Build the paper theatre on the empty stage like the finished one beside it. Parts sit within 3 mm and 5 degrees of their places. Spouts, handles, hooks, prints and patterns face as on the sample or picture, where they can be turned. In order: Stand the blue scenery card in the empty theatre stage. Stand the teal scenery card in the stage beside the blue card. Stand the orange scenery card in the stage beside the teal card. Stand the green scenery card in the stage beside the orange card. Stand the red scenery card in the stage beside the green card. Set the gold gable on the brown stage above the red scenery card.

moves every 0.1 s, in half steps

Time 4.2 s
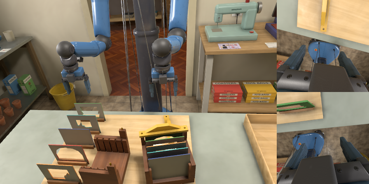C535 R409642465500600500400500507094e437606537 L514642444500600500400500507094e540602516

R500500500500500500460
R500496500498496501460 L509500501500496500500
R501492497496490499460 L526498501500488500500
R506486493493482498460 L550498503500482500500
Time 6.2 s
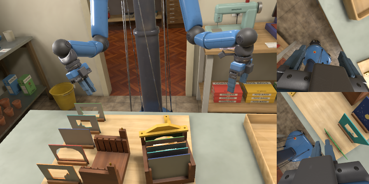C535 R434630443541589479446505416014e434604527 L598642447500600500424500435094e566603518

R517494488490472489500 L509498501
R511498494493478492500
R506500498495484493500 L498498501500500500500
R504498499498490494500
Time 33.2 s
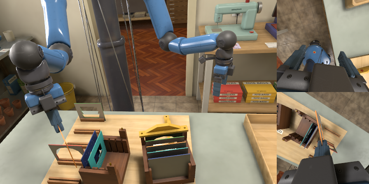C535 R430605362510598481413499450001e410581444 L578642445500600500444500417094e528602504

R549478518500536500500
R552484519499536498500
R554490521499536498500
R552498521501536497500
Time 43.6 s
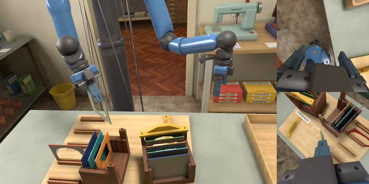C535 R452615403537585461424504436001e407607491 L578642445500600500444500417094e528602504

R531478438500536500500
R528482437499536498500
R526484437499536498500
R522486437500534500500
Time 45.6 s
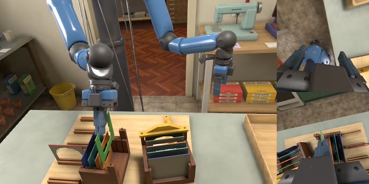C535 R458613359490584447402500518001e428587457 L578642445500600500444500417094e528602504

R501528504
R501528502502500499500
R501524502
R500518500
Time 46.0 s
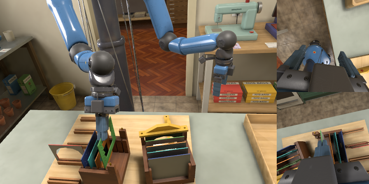C535 R459619360491585449402500518001e428588458 L578642445500600500444500417094e528602504

R500522500
R499532503
R501540502
R500546500
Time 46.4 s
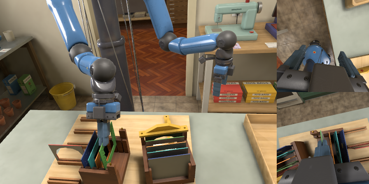C535 R459625359490585448402500518001e427589459 L578642445500600500444500417094e528602504

R500546500
R499542503
R501534502
R500524500
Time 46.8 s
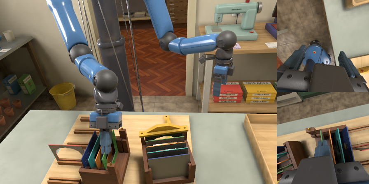C535 R459635360490585448402500518001e426590460 L578642445500600500444500417094e528602504

R500510500
hold
hold
R501502502500500500513
hold
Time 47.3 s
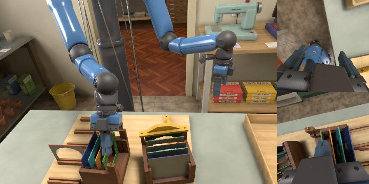C535 R459636359491585448402500518001e426590460 L578642445500600500444500417094e528602504

hold
hold
hold
hold
R500486500
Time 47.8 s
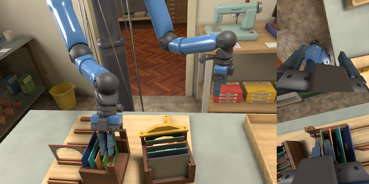C535 R459636360491585448402500518014e426590460 L578642445500600500444500417094e528602504

R500466500
R498458501502494499500
R498464501504486499500
R492474503504478501500
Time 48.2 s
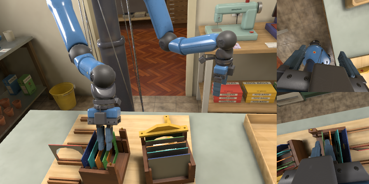C535 R459629360494586449401500513014e426590460 L578642445500600500444500417094e528602504

R487478505504470501500
R480484509507466502500
R473488512507464502500
R469492514507464502500
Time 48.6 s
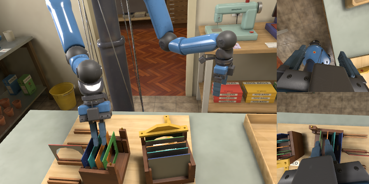C535 R454625362505588453401499488014e421592461 L578642445500600500444500417094e528602504

R466496512508464504500
R464500513508466504500
R463502516508466504500
R463502516508464504500
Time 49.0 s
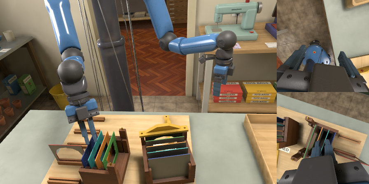C535 R447625365515591461408498462014e415594461 L578642445500600500444500417094e528602504

R461504514508464504500
R459506515508464504500
R459508517508464504500
R459508517508466505500
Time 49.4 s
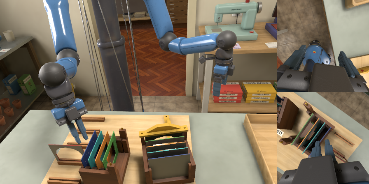C535 R438626368522593471422499438014e410594460 L578642445500600500444500417094e528602504

R459510517508466505500
R461510516506464504500
R461510516506464504500
R461510514507464506500
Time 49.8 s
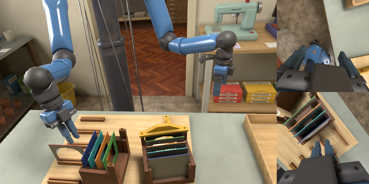C535 R429629372525595482441500419014e406593459 L578642445500600500444500417094e528602504

R462510514507464506500
R465512515506466504500
R467514514506466504500
R473514512506466504500
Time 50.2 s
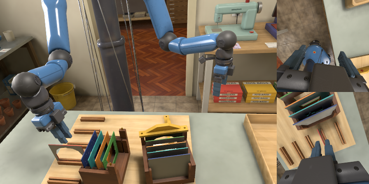C535 R421631375525597493465503406014e403592457 L578642445500600500444500417094e528602504

R482514509504470505500
R489512504502476506500
R493508505502482506500
R497504503501488504500
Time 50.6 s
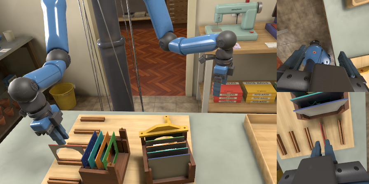C535 R418634376522598501484504401014e402591455 L578642445500600500444500417094e528602504

hold
R500500500
hold
hold
R499512498
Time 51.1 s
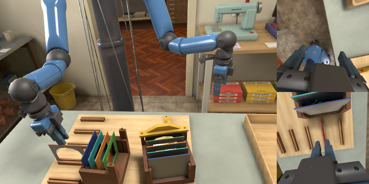C535 R418635376521598501486504401014e402590455 L578642445500600500444500417094e528602504

R497526497
R497534499
R500534500
R500528500
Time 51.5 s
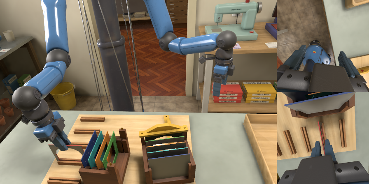C535 R418642376521598501486504401014e402591455 L578642445500600500444500417094e528602504

R500520500
R500512500
hold
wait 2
R499498503500500500486
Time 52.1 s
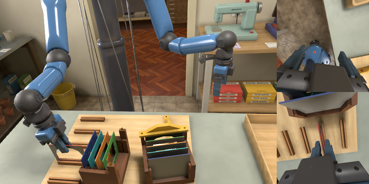C535 R418644376521598501486504401014e402591455 L578642445500600500444500417094e528602504

hold
R500500500
hold
hold
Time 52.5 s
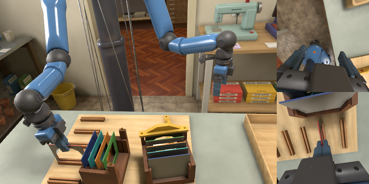C535 R418644376521598501486504401002e402591455 L578642445500600500444500417094e528602504

hold
R500490500
R500474500
R499454498500504500500
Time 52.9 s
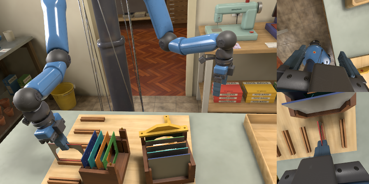C535 R418642376521598501486504401002e402591455 L578642445500600500444500417094e528602504

R501438496500510500500
R502432495500520500500
R504436492498528501500
R505440490496534499500
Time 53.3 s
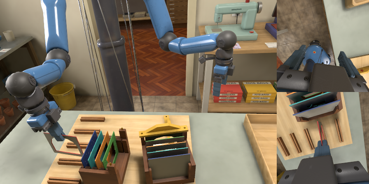C535 R418628375521598497472503404002e403590454 L578642445500600500444500417094e528602504

R508444486496536499500
R510448486498536501500
R513448484498534501500
R519450482496534499500
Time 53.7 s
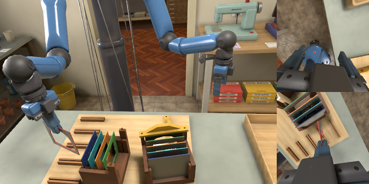C535 R420616371519598489447501415002e404588452 L578642445500600500444500417094e528602504

R527450482496536499500
R532456484497536499500
R537460484497534499500
R542468487497534499500
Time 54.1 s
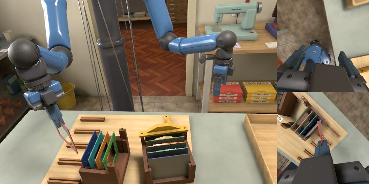C535 R427606367515597482426499433002e408585449 L578642445500600500444500417094e528602504

R548476491499536498500
R553482493499536498500
R554488495502536499500
R555492499502536499500
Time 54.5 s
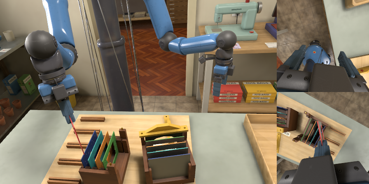C535 R438602366510597479410500455002e415582447 L578642445500600500444500417094e528602504

R558494500502534499500
R558498500502534499500
R555502499502536499500
R553506500502536499500
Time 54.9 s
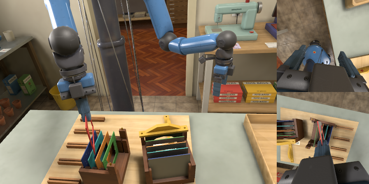C535 R451602365505597478402500481002e423579446 L578642445500600500444500417094e528602504

R551508500500536500500
R546508498500534500500
R542512498502532499500
R535514498502526499500
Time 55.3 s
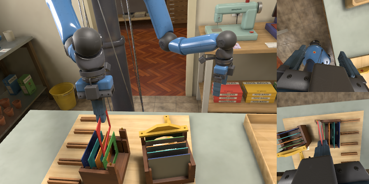C535 R462604365499598479400500508002e430575445 L578642445500600500444500417094e528602504

R526516497500520500500
R514512497499514498500
R506506500
R501502502500500500500
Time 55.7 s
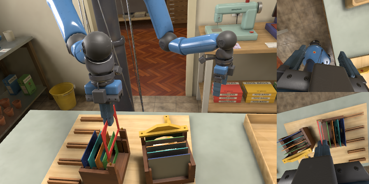C535 R466607364497598479402501518002e433573445 L578642445500600500444500417094e528602504

hold
hold
R501510502
R501524502503500501500
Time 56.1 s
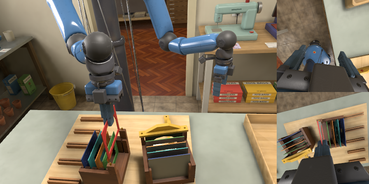C535 R466608364497598479402501518002e433573445 L578642445500600500444500417094e528602504

R501538502
R500544500
R498542501
R498536501
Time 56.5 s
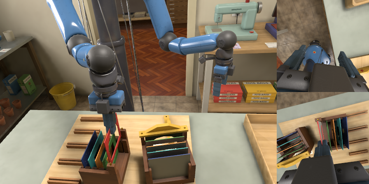C535 R466617365496598480402500518002e432575446 L578642445500600500444500417094e528602504

R501528502
R501522502
R500522500
R500530500
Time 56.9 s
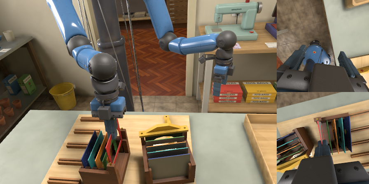C535 R466623365496598480402500518002e432576447 L578642445500600500444500417094e528602504

R500540500
R500546500
R498546501
R499544503
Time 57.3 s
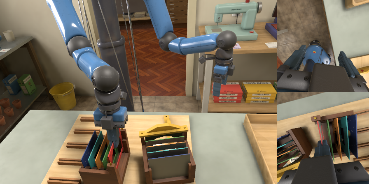C535 R466633365496598480402500518002e432577448 L578642445500600500444500417094e528602504

R501534502
R500524500
R500512500
hold
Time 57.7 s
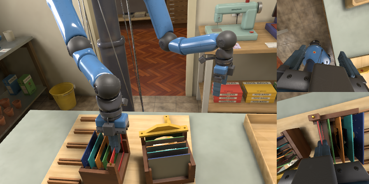C535 R466638365496598480402500518002e432577447 L578642445500600500444500417094e528602504

hold
R498502501500500500517
hold
hold
hold
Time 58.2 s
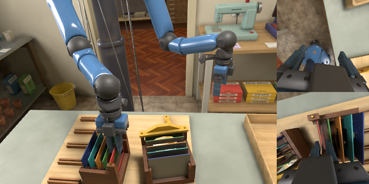C535 R465638365496598480402500518019e431577448 L578642445500600500444500417094e528602504

R500498500
hold
R500486500
R500466500
R507452506
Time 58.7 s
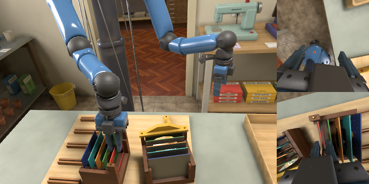C535 R465635365496598480402500518019e431577448 L578642445500600500444500417094e528602504

R516452515498496501500
R531460531498494501500
R546474551498494501500
R561488567498494501500
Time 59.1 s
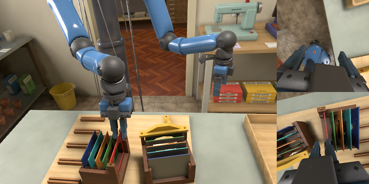C535 R472626371497598479401500514019e434580452 L578642445500600500444500417094e528602504

R568502575500494500500
R572514576498492501500
R572528574498492501500
R571536572500494500500
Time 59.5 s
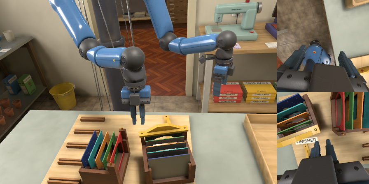C535 R488629388498597477400500509019e439585462 L578642445500600500444500417094e528602504

R572542568499494498500
R573546565497494499500
R570546564498492501500
R569546560498492501500
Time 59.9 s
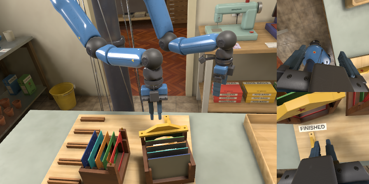C535 R504639402499597476400499504019e445586470 L578642445500600500444500417094e528602504

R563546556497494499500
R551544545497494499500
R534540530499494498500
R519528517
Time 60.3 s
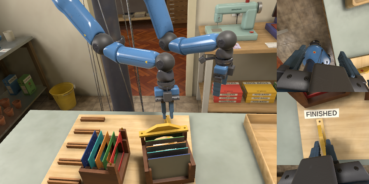C535 R515649412500597474400500499019e450585473 L578642445500600500444500417094e528602504

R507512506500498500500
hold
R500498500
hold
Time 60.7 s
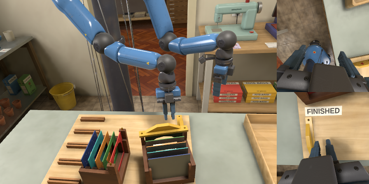C535 R516651413500597474400500498019e451584474 L578642445500600500444500417094e528602504

hold
R500498500502494499507
R500494500502486499500
R500492500503480501500
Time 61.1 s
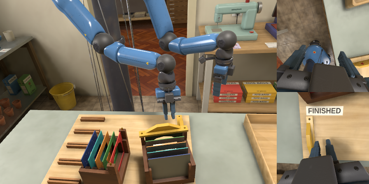C535 R516650413502597475400500493019e451585474 L578642445500600500444500417094e528602504

R503490501505474502500
R505488502505468502500
R503488503504466505500
R503488501505464507500
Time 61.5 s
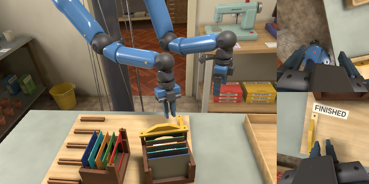C535 R517648413504598479404498471019e450584473 L578642445500600500444500417094e528602504

R504486501505462507500
R504488501503464508500
R503488501503464508500
R505486502503464508500
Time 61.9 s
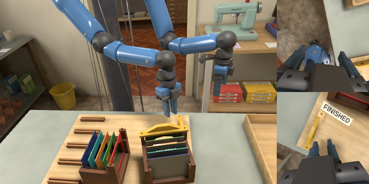C535 R518646414504598483417494445026e451583471 L578642445500600500444500417094e528602504

R504486501503464508500
R504488501503464509500
R504490501502464510500
R506488500502464510500
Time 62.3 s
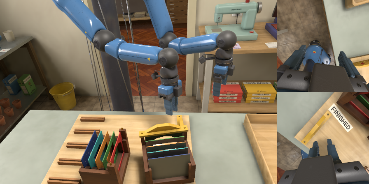C535 R519643414502599486436490424026e454579469 L578642445500600500444500417094e528602504

R504488501503464509500
R504486501503464508500
R505488502501464508500
R506488500502464510500
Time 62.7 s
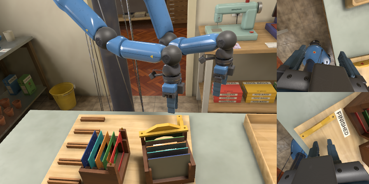C535 R520640414499599488460488409026e456576468 L578642445500600500444500417094e528602504

R506488500502464510500
R504490501502464510500
R504490501502464510500
R504490501502464510500
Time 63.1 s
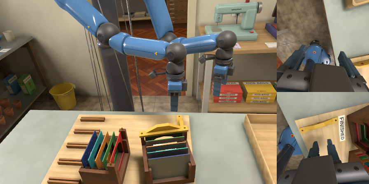C535 R521638414494599488488487402026e460572467 L578642445500600500444500417094e528602504

R506488498499464509500
R506488498499464509500
R506490500499464509500
R506490500499464509500
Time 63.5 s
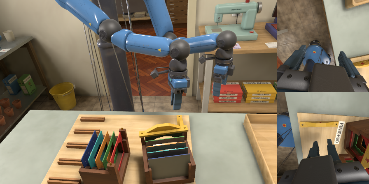C535 R523636413491599486517487402026e463568466 L578642445500600500444500417094e528602504

R506490498500464511500
R506490498500464511500
R506490500499464509500
R506492498499464509500
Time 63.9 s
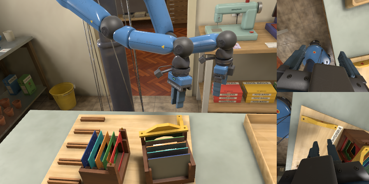C535 R524634413488598482544489411026e465565467 L578642445500600500444500417094e528602504

R506492498497464510500
R506492498497464510500
R506492498498464507500
R508490497498464507500
